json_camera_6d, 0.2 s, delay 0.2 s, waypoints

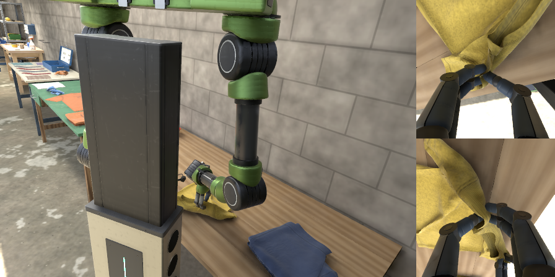R -22 310 1246, -5 89 44, -54 35 -76, 0, tips 0 -6 141, 12 7 144, -12 7 144. L -182 292 1294, 3 79 61, 20 59 -78, 0, tips 0 4 141, 12 -7 144, -12 -7 145. Base. Camera 850, 7 -92 -39
{"right": {"position": [-0.022, 0.310, 1.246], "rotation": [0.837, 0.280, -0.470, -0.545, 0.347, -0.763], "gripper": 0.000, "thumb": [0.000, -0.006, 0.141], "index": [0.012, 0.007, 0.144], "middle": [-0.012, 0.007, 0.144]}, "left": {"position": [-0.182, 0.292, 1.294], "rotation": [0.979, -0.145, 0.144, 0.203, 0.591, -0.781], "gripper": 0.000, "thumb": [0.000, 0.004, 0.141], "index": [0.012, -0.007, 0.144], "middle": [-0.012, -0.007, 0.145]}, "base": [0.000, 0.000, 0.000]}

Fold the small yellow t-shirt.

{"right": {"position": [-0.004, 0.246, 1.238], "rotation": [0.836, 0.298, -0.460, -0.548, 0.423, -0.722], "gripper": 0.000, "thumb": [0.000, 0.013, 0.130], "index": [0.012, -0.009, 0.136], "middle": [-0.012, -0.009, 0.136]}, "left": {"position": [-0.167, 0.223, 1.292], "rotation": [0.978, -0.179, 0.103, 0.197, 0.652, -0.732], "gripper": 0.000, "thumb": [0.000, -0.014, 0.131], "index": [0.012, 0.009, 0.136], "middle": [-0.012, 0.009, 0.136]}, "base": [0.000, 0.000, 0.000]}
